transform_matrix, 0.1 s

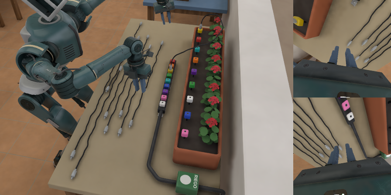R 518 -212 157, 15 -11 -98, 94 -29 17, 22. L 541 367 167, 20 4 -98, -92 -32 -21, 22. Base. Camera 735 -1097 1000, -15 70 -70, 98 21 0
right matrix: 0.306 0.941 0.148 0.518 0.950 -0.292 -0.110 -0.212 -0.060 0.174 -0.983 0.157; gripper: 0.022
left matrix: 0.325 -0.924 0.203 0.541 -0.946 -0.322 0.045 0.367 0.024 -0.206 -0.978 0.167; gripper: 0.022
base: 0.000 0.000 0.000

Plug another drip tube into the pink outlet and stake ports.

right matrix: 0.230 0.969 0.089 0.511 0.953 -0.206 -0.221 -0.242 -0.196 0.136 -0.971 0.139
left matrix: 0.256 -0.956 0.144 0.534 -0.962 -0.237 0.133 0.365 -0.093 -0.172 -0.981 0.145
